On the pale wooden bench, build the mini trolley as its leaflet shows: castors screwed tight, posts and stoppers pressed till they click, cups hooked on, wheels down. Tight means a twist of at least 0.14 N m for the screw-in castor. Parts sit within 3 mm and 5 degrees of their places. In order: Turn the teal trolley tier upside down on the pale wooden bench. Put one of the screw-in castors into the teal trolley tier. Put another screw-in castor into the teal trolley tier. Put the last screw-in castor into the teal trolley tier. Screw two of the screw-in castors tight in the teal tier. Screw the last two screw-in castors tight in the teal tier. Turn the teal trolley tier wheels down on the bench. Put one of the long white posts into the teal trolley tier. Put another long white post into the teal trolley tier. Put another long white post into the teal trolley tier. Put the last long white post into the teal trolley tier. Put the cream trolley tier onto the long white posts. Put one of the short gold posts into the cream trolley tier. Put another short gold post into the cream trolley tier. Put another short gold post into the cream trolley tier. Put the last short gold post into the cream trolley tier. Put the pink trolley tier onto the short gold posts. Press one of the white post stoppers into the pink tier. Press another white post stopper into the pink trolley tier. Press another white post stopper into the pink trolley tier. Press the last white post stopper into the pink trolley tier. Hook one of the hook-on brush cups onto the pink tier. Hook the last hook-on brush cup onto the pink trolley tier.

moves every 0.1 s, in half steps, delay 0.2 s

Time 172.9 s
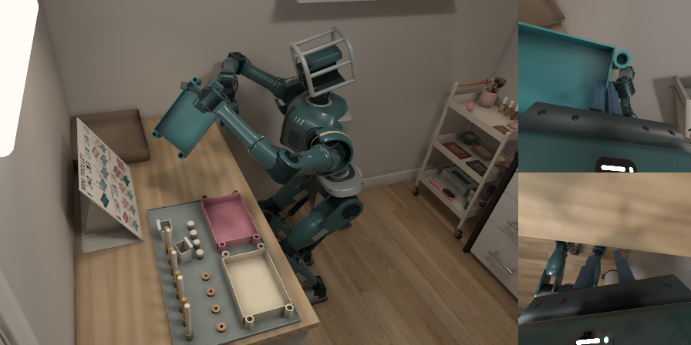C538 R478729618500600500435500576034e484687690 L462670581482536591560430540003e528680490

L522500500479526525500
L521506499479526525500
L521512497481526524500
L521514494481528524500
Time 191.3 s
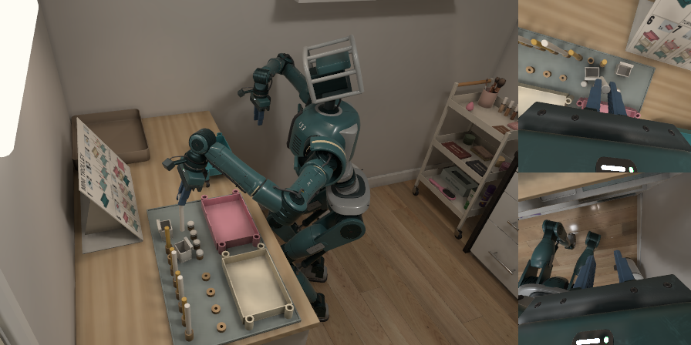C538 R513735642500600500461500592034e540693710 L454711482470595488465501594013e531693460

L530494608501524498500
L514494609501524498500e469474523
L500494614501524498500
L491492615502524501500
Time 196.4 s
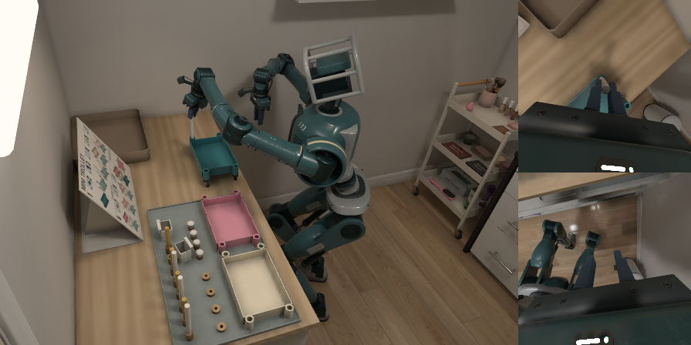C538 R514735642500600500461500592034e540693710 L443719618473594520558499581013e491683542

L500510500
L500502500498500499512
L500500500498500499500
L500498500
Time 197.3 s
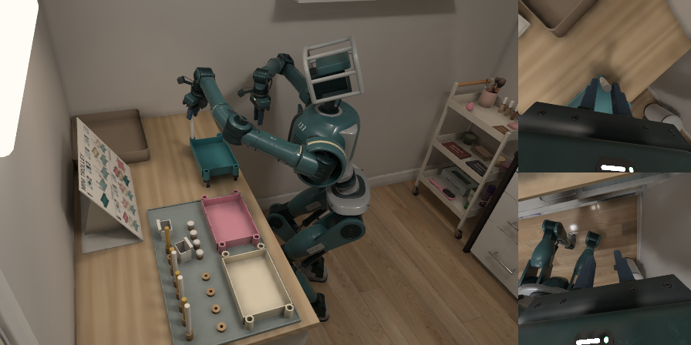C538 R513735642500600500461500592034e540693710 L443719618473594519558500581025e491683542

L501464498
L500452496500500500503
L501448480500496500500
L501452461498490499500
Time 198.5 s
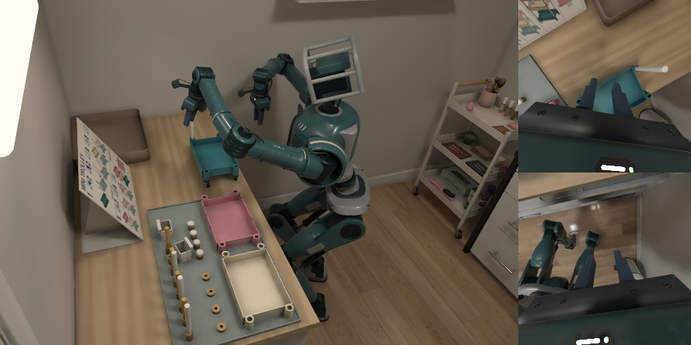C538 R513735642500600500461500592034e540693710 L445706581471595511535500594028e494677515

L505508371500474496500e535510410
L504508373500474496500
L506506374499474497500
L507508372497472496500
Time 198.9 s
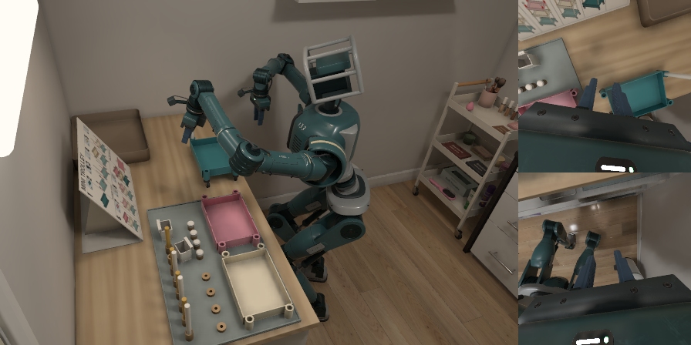C538 R513735642500600500461500592034e540693710 L446708555472596505517499599028e500679495

L507508372497474496500
L507508372499474497500
L508508375499474497500
L506508374500472496500
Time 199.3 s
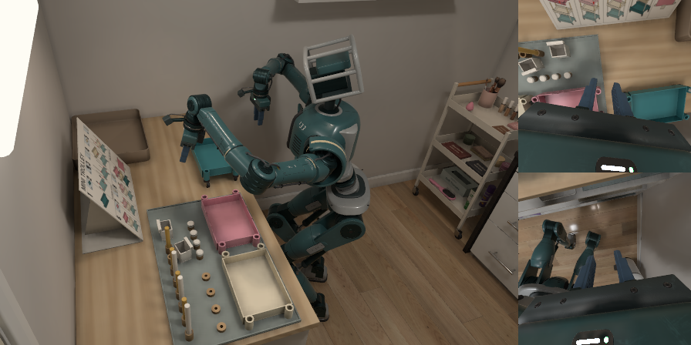C538 R513735642500600500461500592034e540693710 L447709529474596500498500600028e509683480

L506508374500472496500
L507508372499474497500e545512462
L507508372499474497500
L508506375501474498500
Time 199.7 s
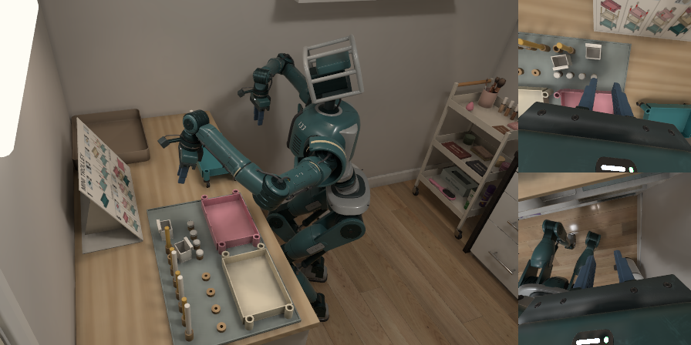C538 R513735642500600500461500592034e540693710 L449711502476597495478500598028e518688469

L508508375501474498500
L508508375501472498500
L508508375499472497500
L508508375499474497500
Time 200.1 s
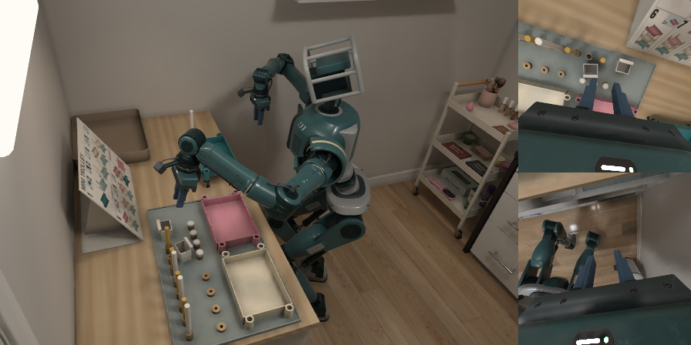C538 R513735642500600500461500592034e540693710 L451712476479597492460499592028e527691463

L506512383499476497500
L506518396501478498500
L505524422501482498500
L501526447498488499500
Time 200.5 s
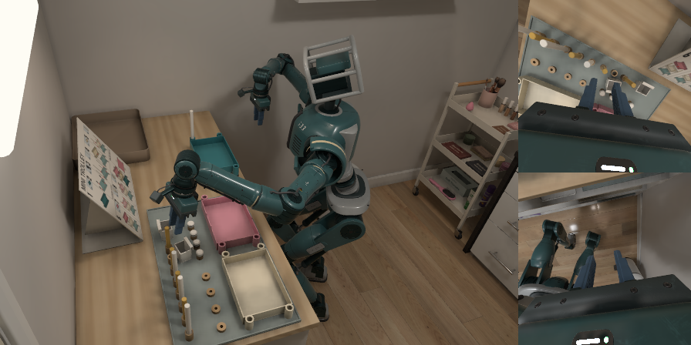C538 R514735642500600500461500592034e540693710 L452714451483598489444500583028e529693461

L500524473
L500520491
L500512500500500500500
hold
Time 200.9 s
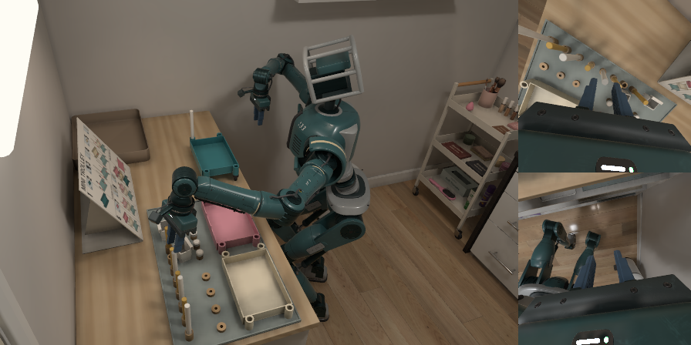C538 R513735642500600500461500592034e540693710 L453720441485598487438500579028e530694461

hold
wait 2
L497506501500500500497
L497516501
L497532501
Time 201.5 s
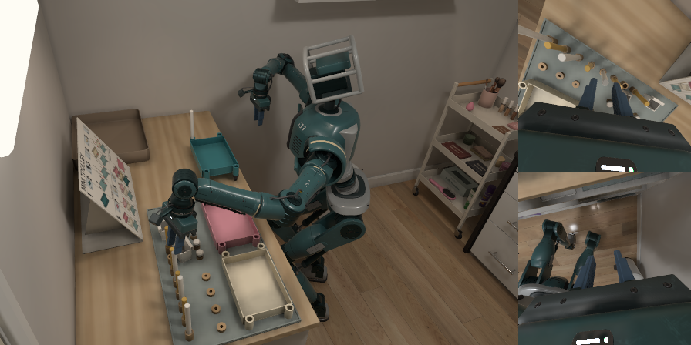C538 R513735642500600500461500592034e540693710 L453721442485598488438500579028e530695460

L497542501501500503500
L498540499
L500534500
L500522500
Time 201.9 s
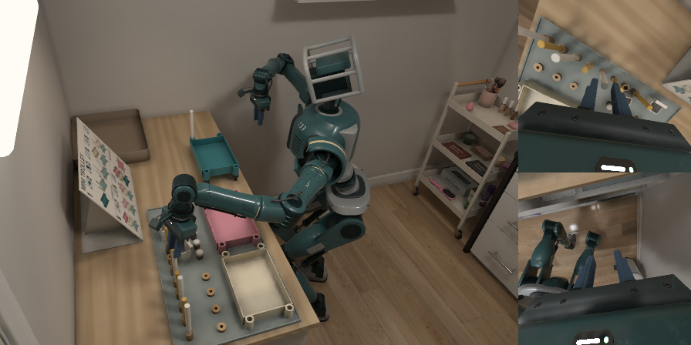C538 R513735642500600500461500592034e540693710 L452726442484598488438500579025e531697459

L500514500
L500506500
hold
hold
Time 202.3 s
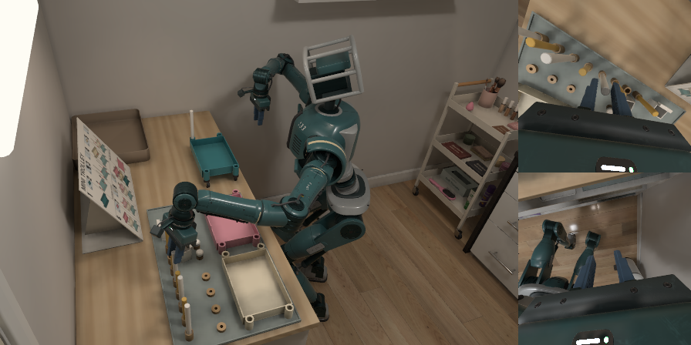C538 R513735642500600500461500592034e540693710 L452731442484598488438499579025e533699458

L500500500500500500475
hold
hold
hold
hold
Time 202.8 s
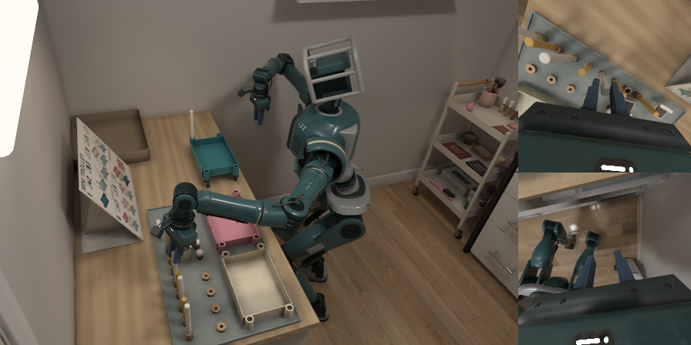C538 R513735642500600500461500592034e540693710 L452732442484598488438499579015e533699458

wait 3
L500492500
L500480500
L500462500500500500500e493480505
L499446502
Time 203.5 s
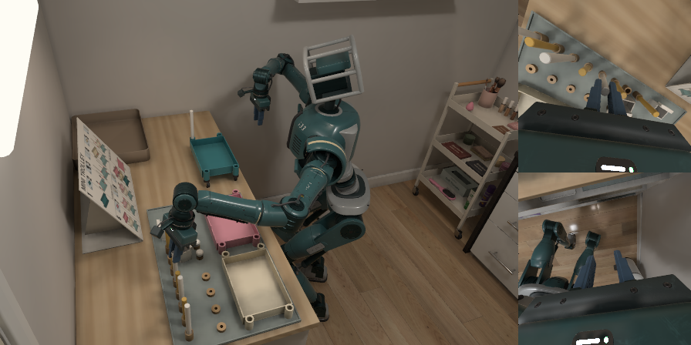C538 R513735642500600500461500592034e540693710 L452731442484598488438500579013e533699459

L502434505500502500500
L505434512500504500500
L515442529500510500500
L525456550500518500500
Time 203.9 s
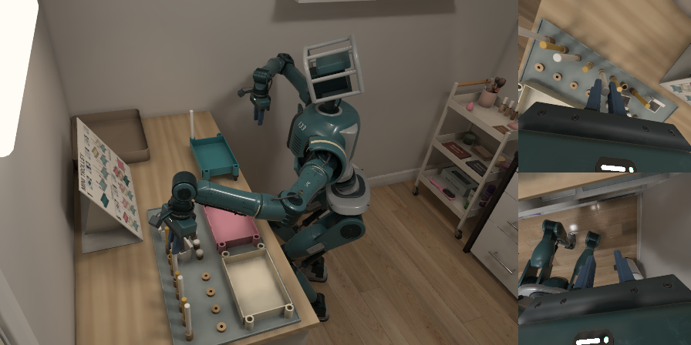C538 R513735642500600500461500592034e540693710 L452721442484598488439500579013e531694460

L537474571500528500500
L544486588500536500500
L548492599501538498500
L549494604501540498500
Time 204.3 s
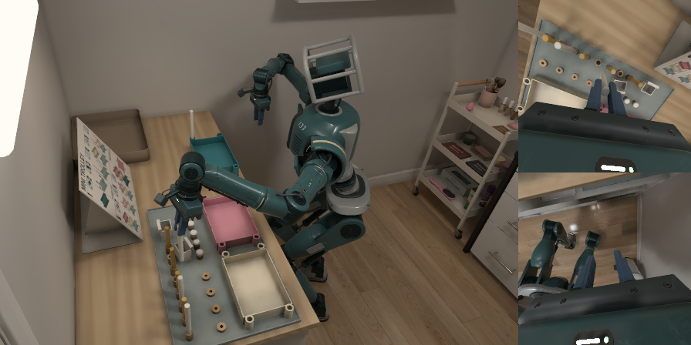C538 R513735642500600500461500592034e540693710 L457712452482598490449500586013e533693459

L549496604501540498500
L547498605503540499500
L538498605503540499500
L529496610501540498500e490484506
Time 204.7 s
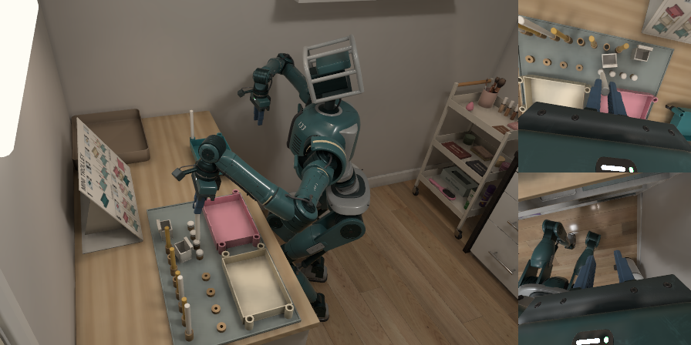C538 R513735642500600500461500592034e540693710 L467710472480598494475500597013e539696456

L516496614500540500500
L506494616502540501500
L500496618503542499500
L498496619501542498500
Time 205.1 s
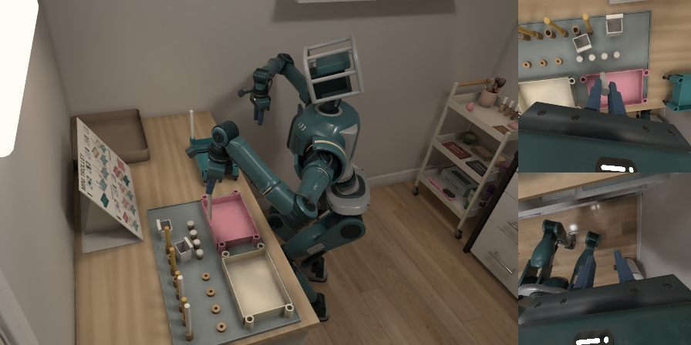C538 R514735642500600500461500592034e540693710 L473709494479598500503501600013e537694457

L496496618500540500500
L497496616502540501500e446466543
L497494616502540501500
L499494617502540501500
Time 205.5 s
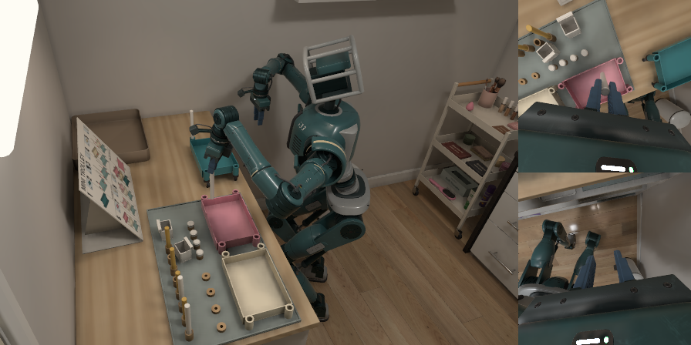C538 R513735642500600500461500592034e540693710 L473708519481598506531500595013e526688464

L499496617500540500500
L498494615502540501500
L499494613502540501500e448474570
L498494615502540501500e452474577
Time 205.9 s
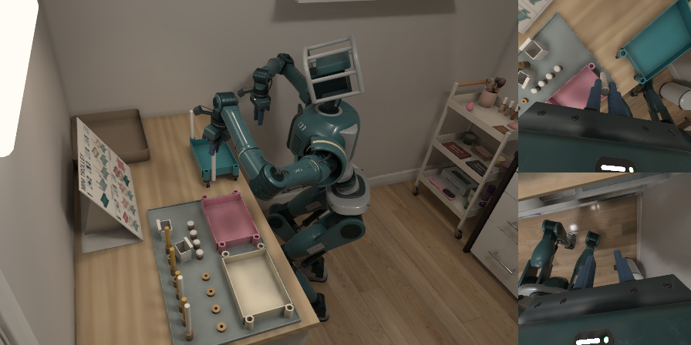C538 R513735642500600500461500592034e540693710 L472707543483598512557500582013e514682475

L499494615502540501500
L500496614502540501500
L499494613502540501500
L498494615500540500500
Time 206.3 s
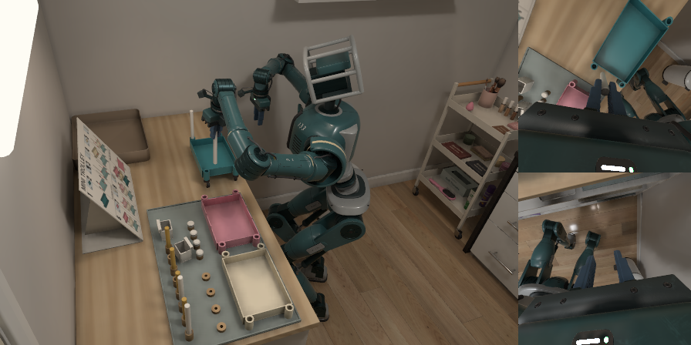C538 R514735642500600500461500592034e540693710 L472706566487598517578500562013e504677491

L499496615500538500500
L500496614502538501500
L499494611502540501500
L498496610502540501500
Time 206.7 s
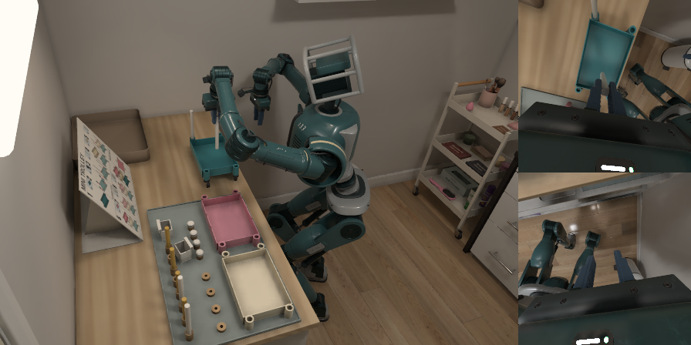C538 R513735642500600500461500592034e540693710 L471705590493598519593499537013e496675511

L498502604501536503500
L499508593501532503500
L499516571502524501500
L499522548502516501500
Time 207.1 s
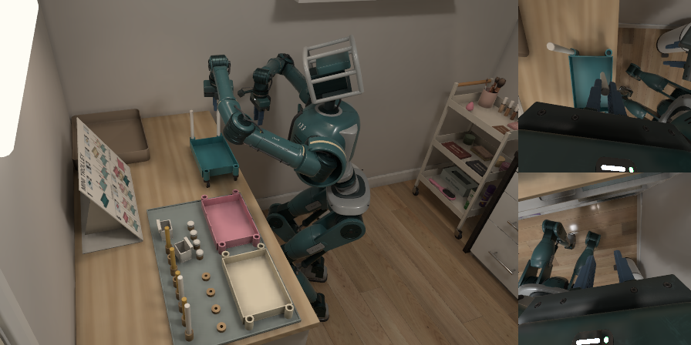C538 R513735642500600500461500592034e540693710 L471704613499598521599499510013e493675534

L498522523502508501500
L498518508
L500512500
hold
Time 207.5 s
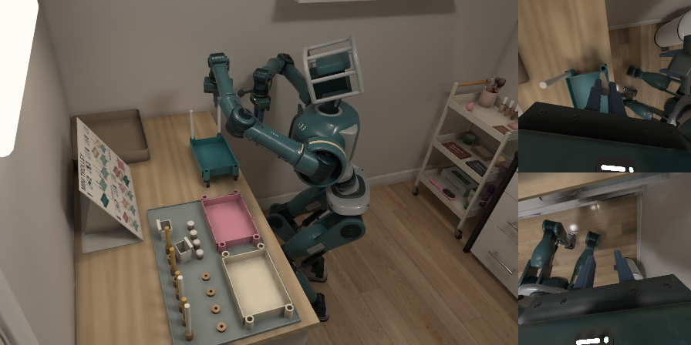C538 R513735642500600500461500592034e540693710 L471708624501598522600499497013e494678545

hold
hold
hold
L501504507
L500508513499500502500
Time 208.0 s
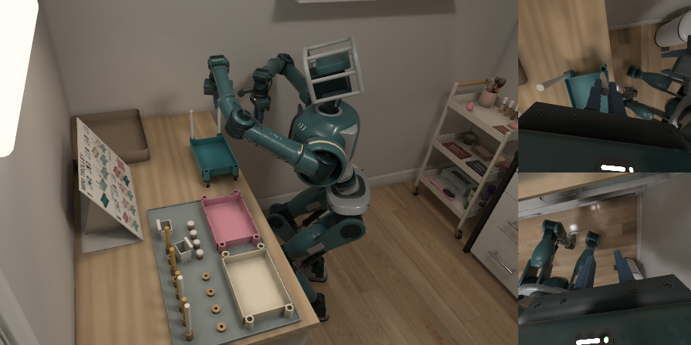C538 R513735642500600500461500592034e540693710 L471710624501598522600499497013e494678544

L500512518
L501512516
L502510510
L500508504
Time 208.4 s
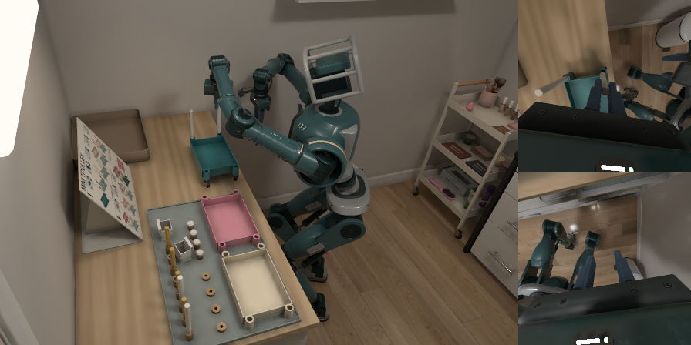C538 R513735642500600500461500592034e540693710 L471712627501598522600500497013e494679546

L500508500
L500510500
L500512500
L500512500
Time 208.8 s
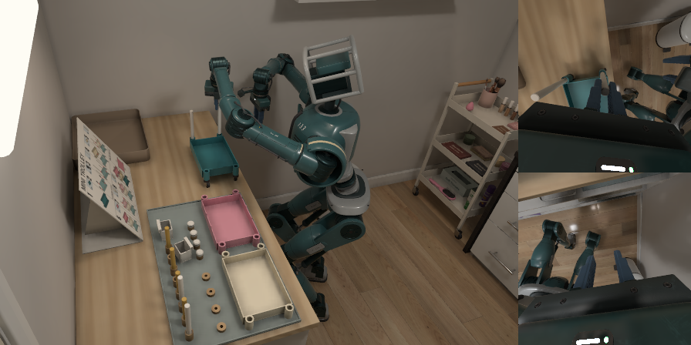C538 R513735642500600500461500592034e540693710 L471713628501598522600500497013e494680547

hold
hold
L500500500
hold
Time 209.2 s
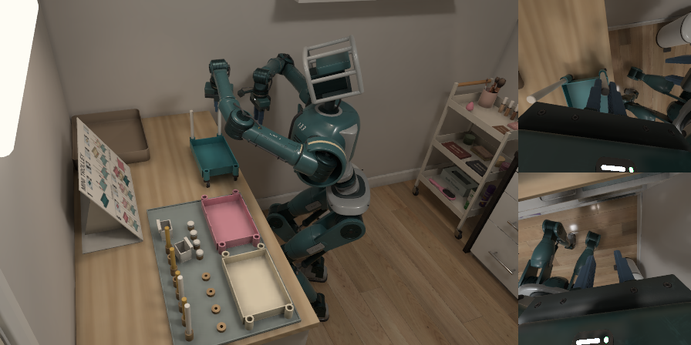C538 R513735642500600500461500592034e540693710 L471715628501598522600500497013e493681547

hold
L501506498498500499500
L503510499
L503514499
L501514498
L500516500
L500514500
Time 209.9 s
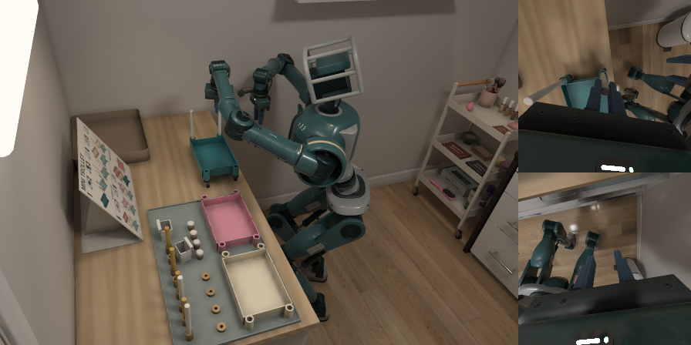C538 R513735642500600500461500592034e540693710 L471717628501598521600500497013e493682547

L500518500
L498522499
L497522501
hold
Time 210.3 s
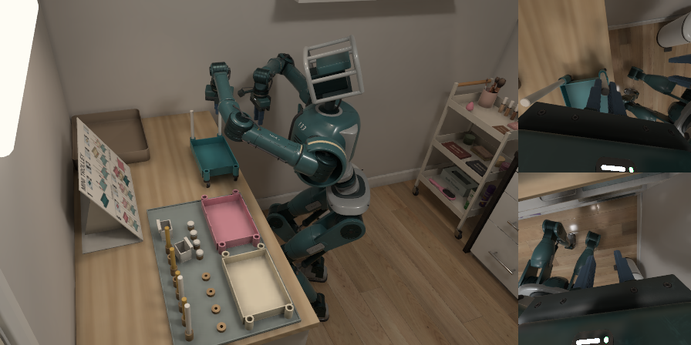C538 R514735642500600500461500592034e540693710 L472718628501598522600500497013e492682546

hold
L500510500
L501502498498500499512
L501500498
hold
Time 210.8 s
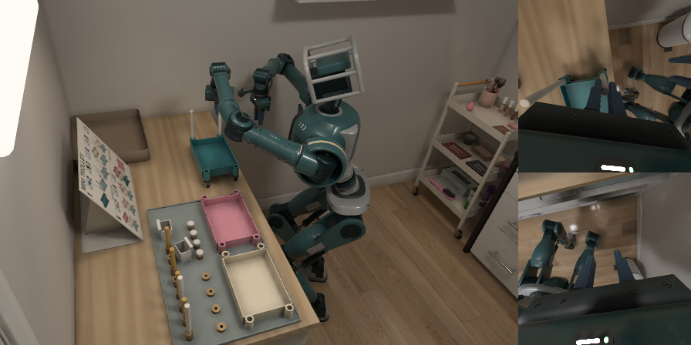C538 R514735642500600500461500592034e540693710 L472718628501598521600500497014e493682546

hold
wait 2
L500490500
L500480500
L500464500
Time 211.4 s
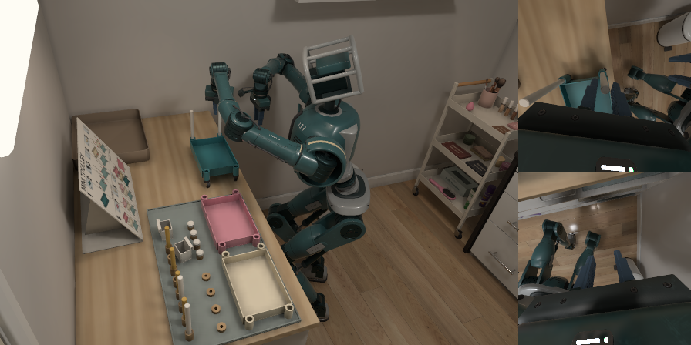C538 R513735642500600500461500592034e540693710 L472718627501598521600500497025e493682546

L500452496500498500503
L494450481502486501500
L485460462502472501500
L473480436502452501500e497478434
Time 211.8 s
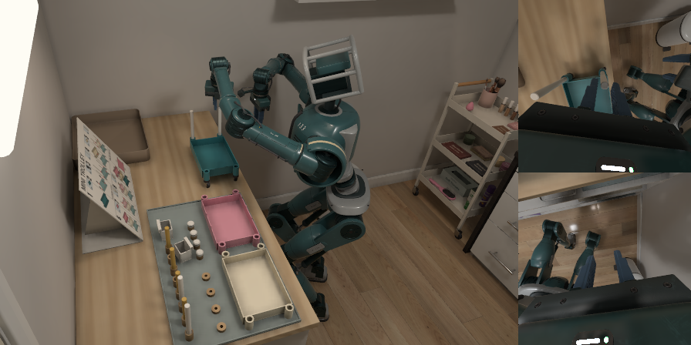C538 R513735642500600500461500592034e540693710 L472712627501598521600500497026e494679547

L464500414504436500500e494484408
L457514397506422501500
L453522386504416500500
L452524383504414502500
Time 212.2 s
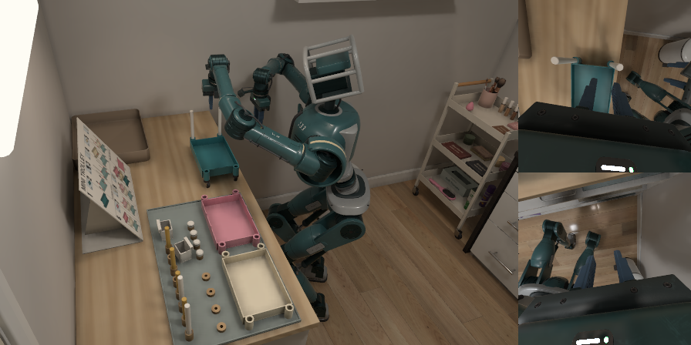C538 R514735642500600500461500592034e540693710 L467707615493597522596501528028e494675535

L455524382504414502500
L455526382503414504500
L456526381503414504500
L454526380503412504500
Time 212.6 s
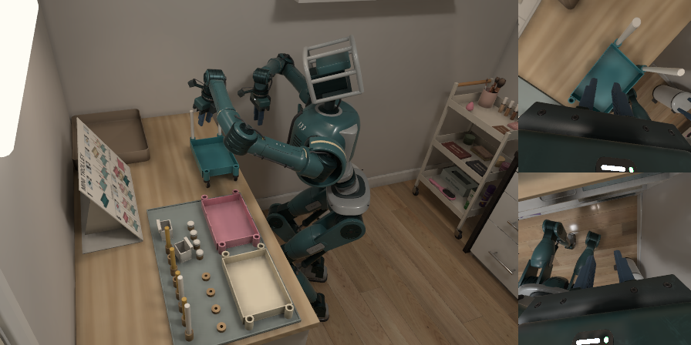C538 R513735642500600500461500592034e540693710 L457712591479596516562500578028e495675513

L456524381500414504500
L460522390498422504500
L469520405498432504500
L476514430499450502500e511498481
